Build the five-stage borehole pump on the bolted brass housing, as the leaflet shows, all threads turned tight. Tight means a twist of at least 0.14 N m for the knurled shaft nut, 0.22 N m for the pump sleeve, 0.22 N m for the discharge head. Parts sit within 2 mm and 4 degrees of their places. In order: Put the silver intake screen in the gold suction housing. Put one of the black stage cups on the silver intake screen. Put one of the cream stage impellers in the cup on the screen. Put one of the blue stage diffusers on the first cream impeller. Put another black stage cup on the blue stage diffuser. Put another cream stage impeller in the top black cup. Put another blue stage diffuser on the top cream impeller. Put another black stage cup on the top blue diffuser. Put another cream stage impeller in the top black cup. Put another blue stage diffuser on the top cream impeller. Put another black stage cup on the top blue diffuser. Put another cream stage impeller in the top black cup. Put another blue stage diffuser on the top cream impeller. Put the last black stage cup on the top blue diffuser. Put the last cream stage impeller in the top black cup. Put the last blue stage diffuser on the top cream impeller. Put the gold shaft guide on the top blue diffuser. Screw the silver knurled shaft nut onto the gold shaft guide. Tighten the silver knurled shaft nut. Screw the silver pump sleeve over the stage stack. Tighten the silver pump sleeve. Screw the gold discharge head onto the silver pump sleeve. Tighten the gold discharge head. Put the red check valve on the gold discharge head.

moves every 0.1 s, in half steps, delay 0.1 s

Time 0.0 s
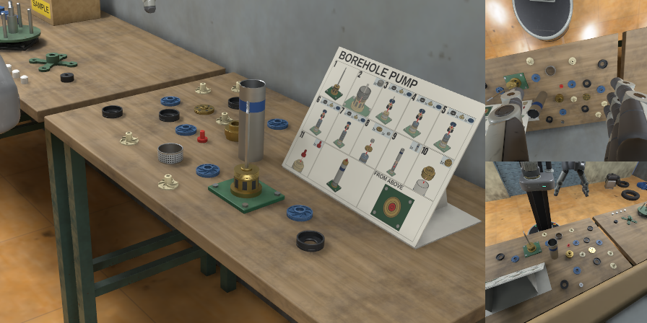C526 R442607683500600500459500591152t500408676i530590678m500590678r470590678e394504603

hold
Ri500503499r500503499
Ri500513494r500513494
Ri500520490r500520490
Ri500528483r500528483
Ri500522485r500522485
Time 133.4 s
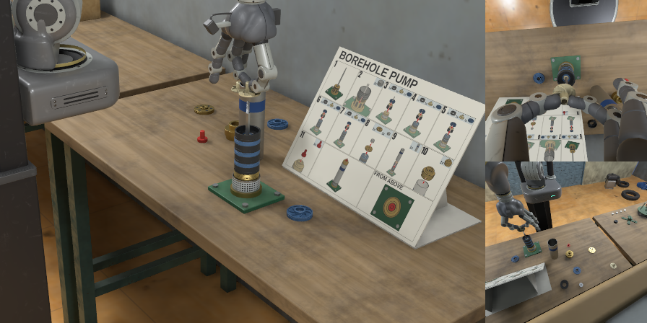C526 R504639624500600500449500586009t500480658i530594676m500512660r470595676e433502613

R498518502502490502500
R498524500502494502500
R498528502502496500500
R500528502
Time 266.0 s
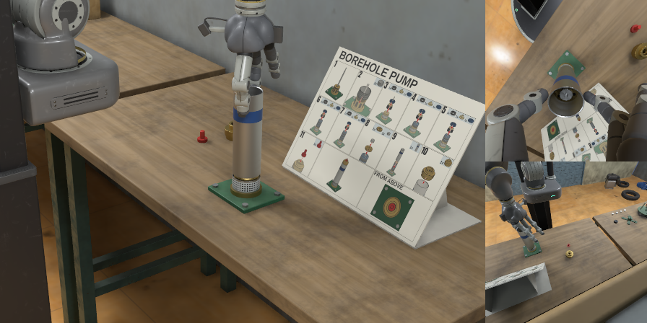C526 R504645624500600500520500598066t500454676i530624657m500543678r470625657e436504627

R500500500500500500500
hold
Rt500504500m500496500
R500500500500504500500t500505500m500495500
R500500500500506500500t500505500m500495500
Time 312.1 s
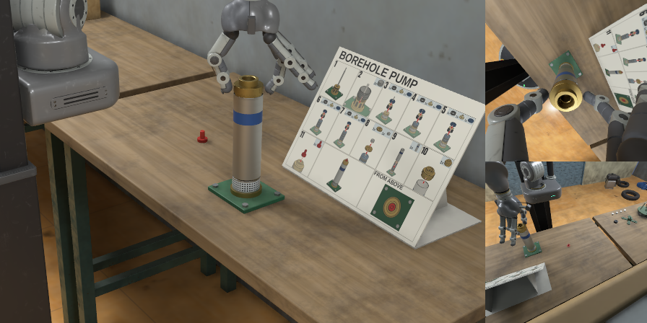C526 R504637624500600500599500512065t500455676i530624657m500543678r470623659e429507642

R500500500500400500500r500504496
R500498500500400500500e501490465
R500498500500400500500
R498500502500404500500
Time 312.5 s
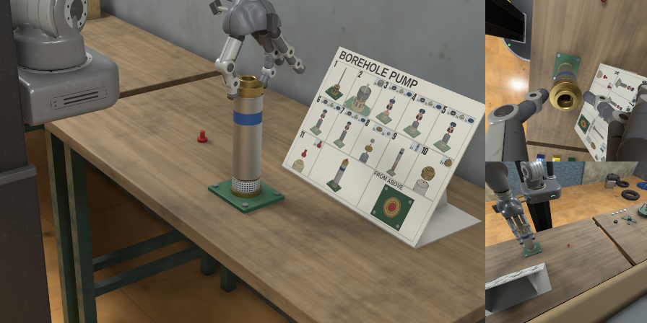C526 R504637624500600500562500579065t500455676i530624657m500543678r470622660e430503631

R500500500500422500500
R500500500500444500500
R500500500500472500500
R498500500500492500500
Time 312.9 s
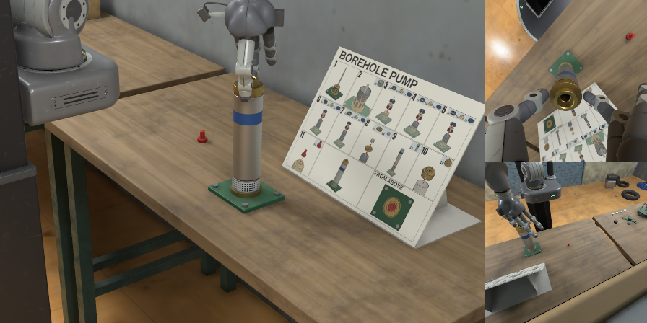C526 R504637624500600500513500599065t500455676i530624657m500543678r470622660e430502626

hold
R500500500
Rt500504500m500496500r500503497
R500500500500504500500t500505500m500495500
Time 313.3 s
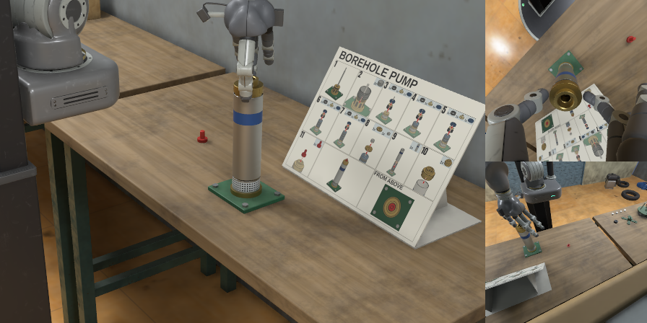C526 R504637624500600500511500599065t500455676i530624657m500543678r470622660e430502626

R500500500500506500500t500505500m500495500
R500500500500508500500t500505500m500495500
R500500500500510500500t500501500m500499500
R500500500500526500500t500507499i500497502m500489498r500502498
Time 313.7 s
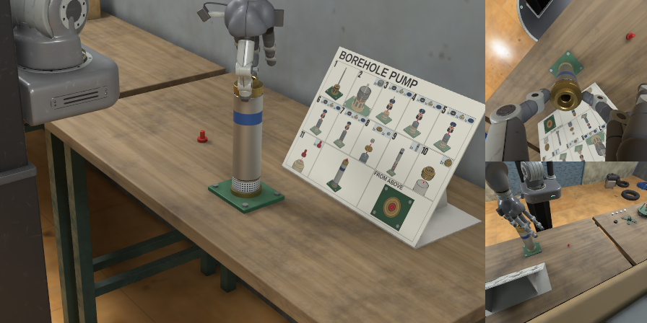C526 R504637624500600500516500599057t500459676i530624657m500539678r470621660e430502626

R500500500500546500500t500515497i500493506m500477494r500498501
R500500500500570500500t500521495i500493506m500469491r500495504e499506524
R502500500500590500500i500492506m500471491r500493505
R502500500500598500500t500521494i500492506m500469490r500495504
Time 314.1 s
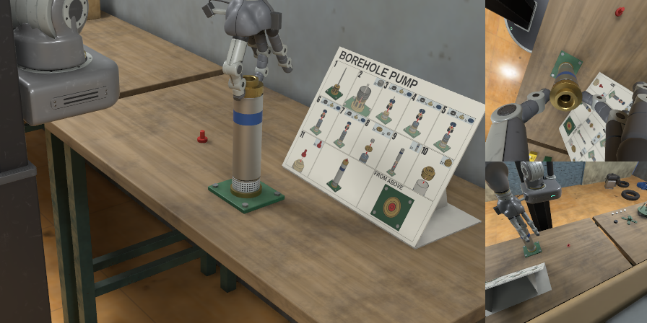C526 R504637624500600500556500583053t500460676i530618662m500537678r470614666e430503629

R502500500500600500500i500492506r500497502
R502500500500600500500i500492505r500499500e498512547
R502500500500600500500i500492505
R502500500500600500500i500492505r500501499e497522563
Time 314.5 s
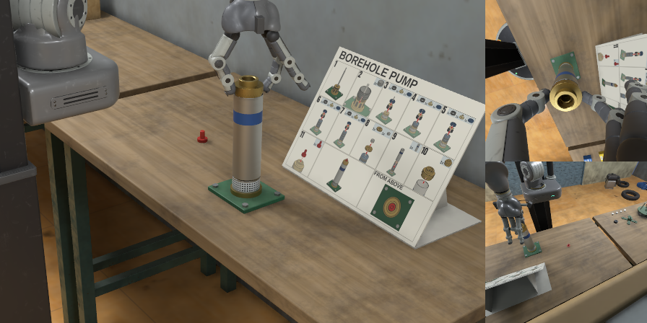C526 R504637624500600500598500520053t500460676i530608669m500536678r470606672e430505637

R502500500500600500500i500492505
R502500500500600500500
R502500498500600500500
R500500498500600500500e503548582
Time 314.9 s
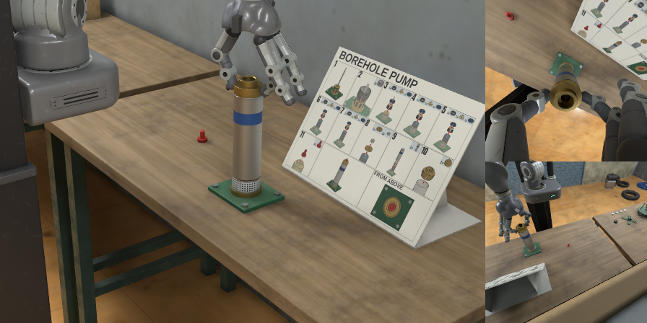C526 R504637624500600500584500445053t500460676i530600674m500536678r470603673e429511652

R500500498500600500500
R500500500500600500500
R500500498500598500500
R500500498500598500500
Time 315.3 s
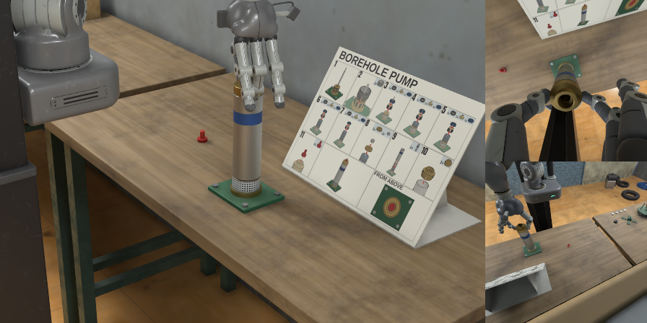C526 R504637624500600500521500402053t500460676i530599675m500536678r470603673e430522670

R500500498500600500500
R500500498500602502500
R500500498500600502500
R500500498500600500500
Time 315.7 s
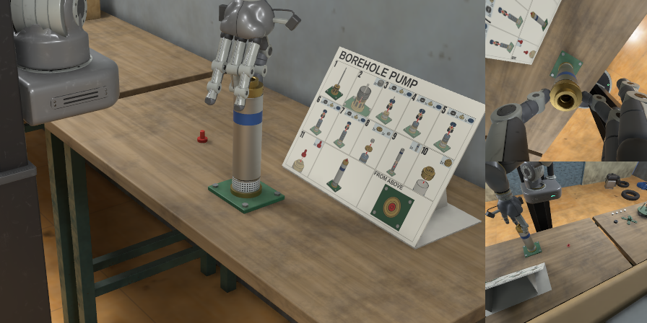C526 R504637624500600500447500415053t500460676i530599675m500536678r470603673e432538684

R500500498500600500500
R500500498500600500500
R500500500502596500500
R500500500502578500500
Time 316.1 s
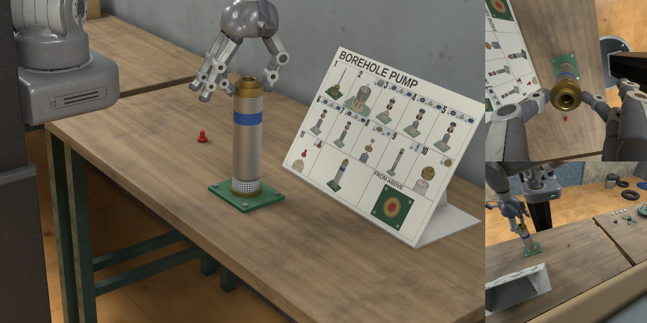C526 R504637624500600499403500476053t500461676i530599675m500537678r470603673e435555694

R500500498500556500500
R500500498500530500500
hold
hold
